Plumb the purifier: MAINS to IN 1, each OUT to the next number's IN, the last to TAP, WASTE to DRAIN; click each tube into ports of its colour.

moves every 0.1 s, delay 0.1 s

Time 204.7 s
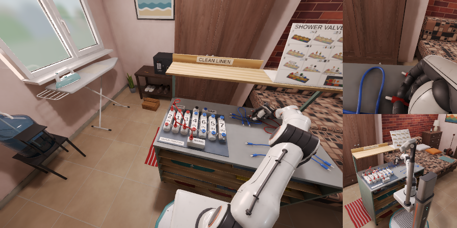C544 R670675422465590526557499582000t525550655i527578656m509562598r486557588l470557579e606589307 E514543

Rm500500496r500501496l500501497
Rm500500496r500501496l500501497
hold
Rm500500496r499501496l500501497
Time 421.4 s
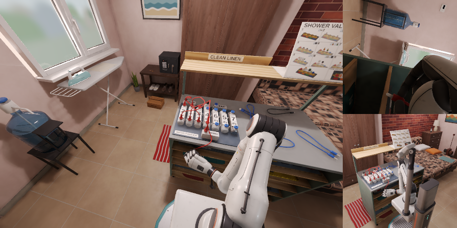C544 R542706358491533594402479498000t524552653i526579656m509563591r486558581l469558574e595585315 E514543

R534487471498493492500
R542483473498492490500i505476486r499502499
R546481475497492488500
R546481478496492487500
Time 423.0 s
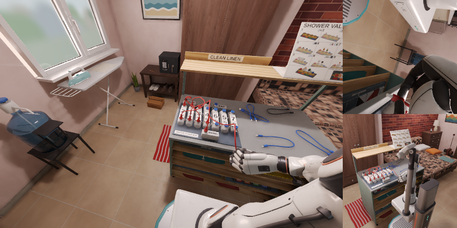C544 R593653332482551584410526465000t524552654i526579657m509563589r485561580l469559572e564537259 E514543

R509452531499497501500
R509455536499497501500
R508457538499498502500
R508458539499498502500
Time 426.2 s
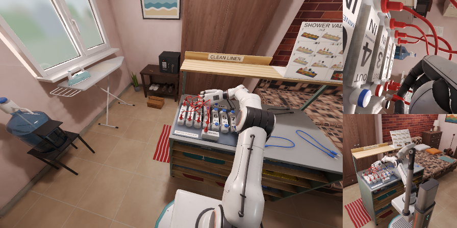C544 R557644439452553570415493448000t524552654i526579657m509563589r486561579l469559572e577580322 E514543

R500499499
hold
hold
R501502496
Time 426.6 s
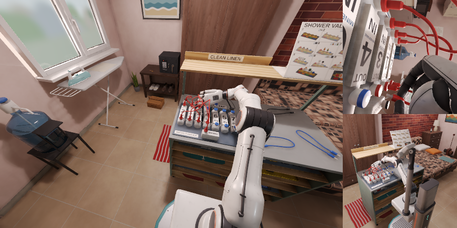C544 R557645439452553570415493448000t524552654i526579657m509563589r486561579l469559572e577580322 E514543

R503505494
R503506496
R501505498
R500505499
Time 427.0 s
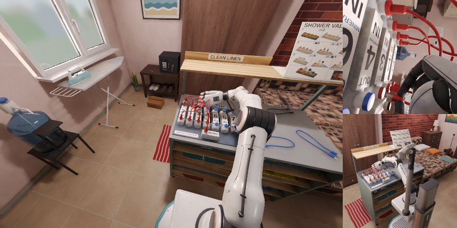C544 R558646438452553570415493448000t524552654i526579657m509563589r486561579l469559572e577580321 E514543

R500503499
R501502498
R501502498
R502502498
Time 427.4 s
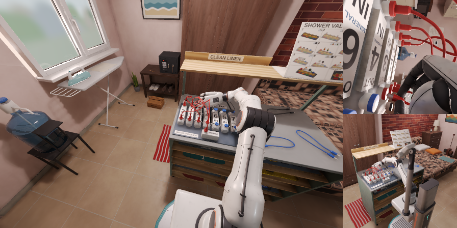C544 R558648437452553570415493448000t524552654i526579657m509563589r486561579l469559572e577580322 E514543

hold
R502501498
R503502498
hold
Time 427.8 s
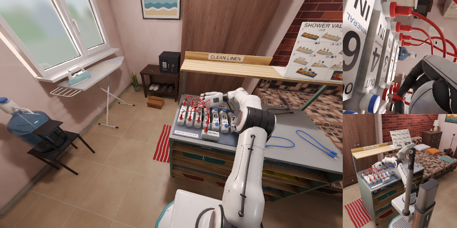C544 R558648437452553570415492448000t524552654i526579657m509563589r486561579l469559572e578580322 E514543

hold
hold
R503503496t504523488i505476485
R504504494t504522489i505477486
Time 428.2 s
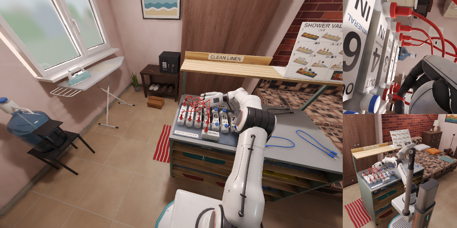C544 R558648437452553570415492448000t524553654i526579657m509563589r486561579l469559572e578580322 E514543

R504504494i505478487
R504504495499500500500
R504504495t505521489i505478487
R505504495
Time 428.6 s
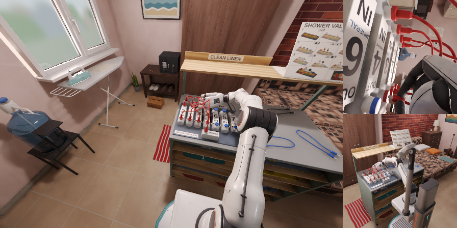C544 R559649436452552570415492448000t522553654i526579657m509563589r486561579l469559572e578579321 E514543

R505505495
R504505495
hold
hold
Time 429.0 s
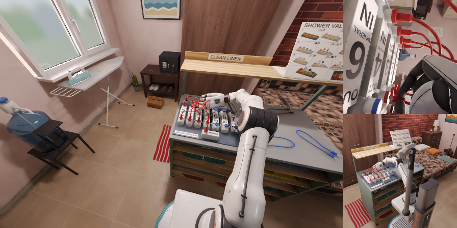C544 R560649435452552570415492448000t522553654i526579657m509563589r486561579l469559572e578579321 E514543

hold
R501502498t505519490i504480488
Rt505518491i504481489
R501502499t505517492i504482490
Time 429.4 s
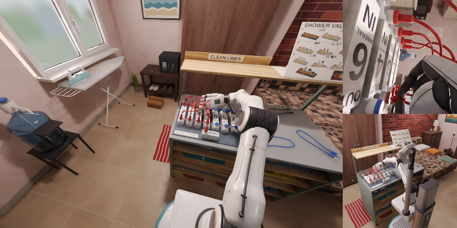C544 R560650435452552570415492448000t522552654i526579657m509563589r486561579l469559572e578579321 E514543

R501503499t504517492
R500504499t504516492
R500505499i503483490
hold
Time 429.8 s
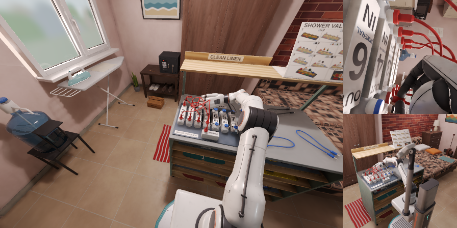C544 R560650435452553570415492448000t522552654i526579657m509563589r486561579l469559572e578579321 E514543

Ri503483491
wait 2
Rt506523487i505476485m500500501r500500501l501500501
R501505499t507530482i507470479
R501509499t507531482
R501514499t507531481m500501499r500501499
R501517499i507469478
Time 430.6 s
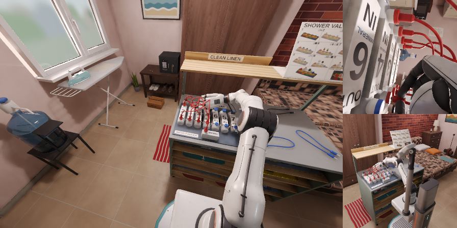C544 R560650435452552570415492448000t521553654i526580657m509563590r486561580l469559573e578580321 E514543

R501519499
R500520499
R500517500
hold
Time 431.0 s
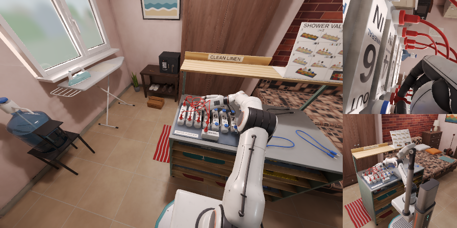C544 R560653435452552571415492448000t519554653i526580657m509564589r486561580l469559573e579581322 E514543

hold
R500511500
R500505500
R500500500
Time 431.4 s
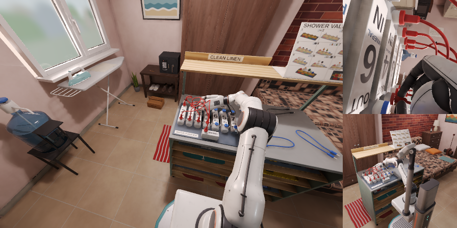C544 R560652435452552570415492448000t519554653i526580657m509564589r486561580l469559573e579580322 E514543

R500496500
R500495500
hold
hold
R500498498
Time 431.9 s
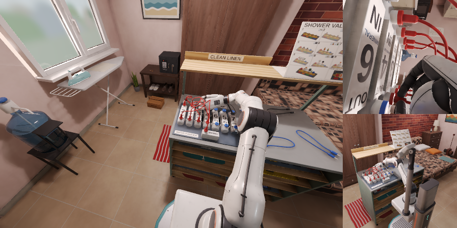C544 R560652435452553570415492448000t520553654i526580657m509564589r486561580l469559573e578580321 E514543

hold
hold
hold
R500499499500500500500
hold
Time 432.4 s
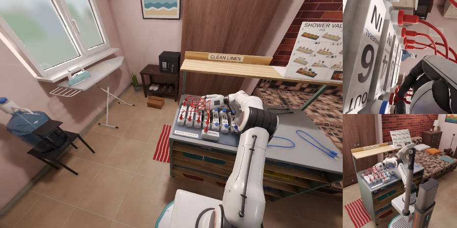C544 R560652434452552570415492448000t520553654i526579658m509564589r486561580l469559573e578579321 E514543

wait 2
Rt509530482i507470478
Rt507519489i504480486m500498504r500499502l501499502
Rt505500498i500499495m500499508r500497508l501498508
Rt504488503i498512499m500497512
Rt504486503i498514500m500499508r500498506l500498506
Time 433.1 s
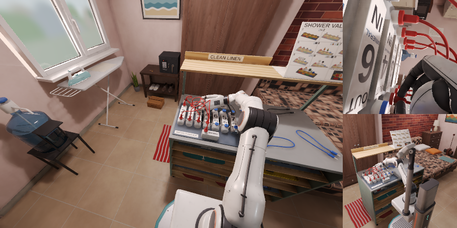C544 R560652435452552570415492448000t522552653i526581656m509563595r486559585l470557577e578580321 E514543

Rt502487501i498514501r500499505l500499503
Rt500495499i499505501m499500503r500499506l500500503
Rt500500499i500500501m499500505r500499507l501500503
R500498498i500498500r499500508
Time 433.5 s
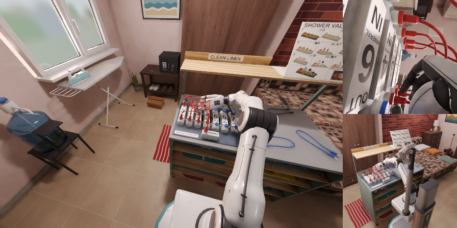C544 R560652434452552570415492448018t525539655i524595657m509561602r486557592l469556583e578580321 E514543

R503493494
R508488490
R512485484r500500501
R516486482
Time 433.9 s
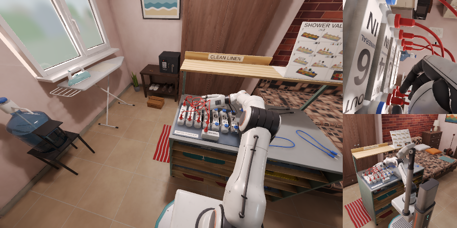C544 R561650432452552570415492448016t525540655i524594657m508561605r485557598l470556584e579577319 E514543

R523490484
R528496489r501500499
R530499492
R527500493r500500498
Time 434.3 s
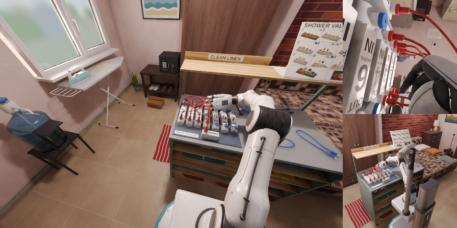C544 R572646426452552570415492448016t525540655i524594657m508561605r486557598l470556584e584576316 E514543

R516500496r500500497
R504500498
Rr500500498
Rr500501498
